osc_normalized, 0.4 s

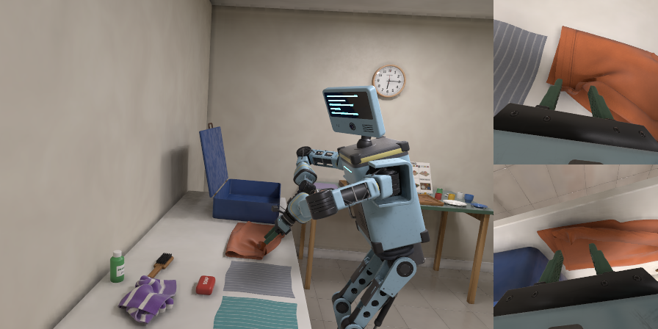R 406 -191 76, 49 -1 -87, 0 100 -1, 50. L 506 139 74, 64 1 -77, 1 -100 0, 50. Base. Camera 529 1685 662, 6 -99 -16, -100 -7 6

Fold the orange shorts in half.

[-0.013, 0.029, 0.266, 0.007, 0.235, 0.002, 0.10, -0.049, -0.017, 0.287, -0.005, 0.292, -0.001, 0.10, 0.000, 0.000, 0.000]
